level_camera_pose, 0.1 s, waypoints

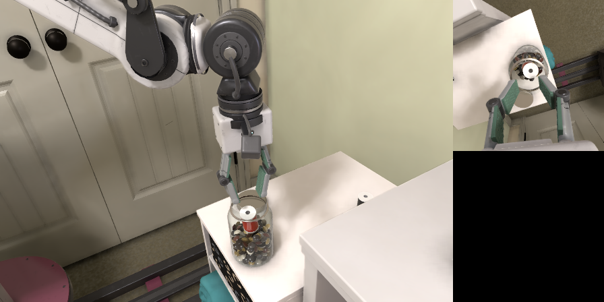R 0 362 435, 0 100 0, -97 0 -25, 35. Camera 509, -5 54 84, 99 10 0
R500591359500600500403500475035

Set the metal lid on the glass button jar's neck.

R500584367500600500407500464075
